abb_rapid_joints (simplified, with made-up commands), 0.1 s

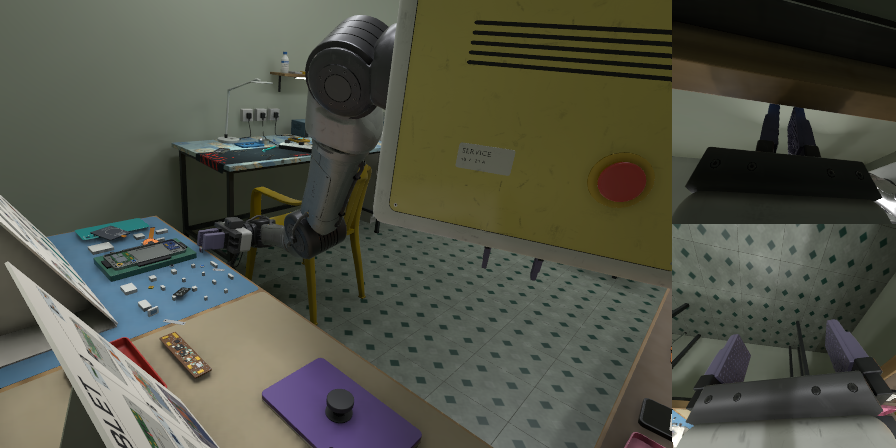R joints 81 18 -116 99 -104 64 -94, 448 -35 908, 0 0 -100, 0 -100 0, 94. L joints 26 14 60 46 -110 -106 -73, 231 650 880, -93 35 14, -35 -94 0, 14. Torso joints 445. Base. Camera -499 28 1310, 87 34 -37, 40 -91 9
T_ROB_R: MoveAbsJ [80.9,17.6,-115.6,98.6,-104.2,63.7,-93.7], v10, fine, tool0;
T_ROB_R: g_MoveTo 94.0;
T_ROB_L: MoveAbsJ [26.0,14.0,60.3,45.5,-109.8,-106.4,-72.7], v10, fine, tool0;
T_ROB_L: g_MoveTo 14.3;
Set_torso [445.2];
Set_base [0.0,0.0,0.0];

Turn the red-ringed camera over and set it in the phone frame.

T_ROB_L: MoveAbsJ [26.0,12.8,61.2,49.4,-107.9,-104.2,-74.9], v200, fine, tool0;
T_ROB_L: g_MoveTo 18.3;
Set_base [0.0,0.1,0.0];
